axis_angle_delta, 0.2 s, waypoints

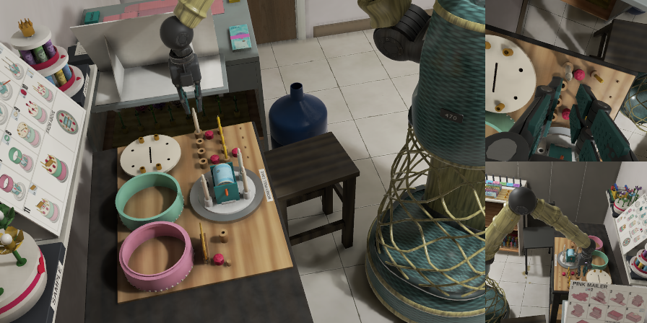R 543 -621 158, 0 0 -100, -76 65 0, 22. Camera 1337 366 1104, -50 -52 -69, -64 76 -11

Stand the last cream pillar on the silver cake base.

position: -0.2 -0.6 -0.7; rotation: -1.00 -0.09 -0.02 0.4
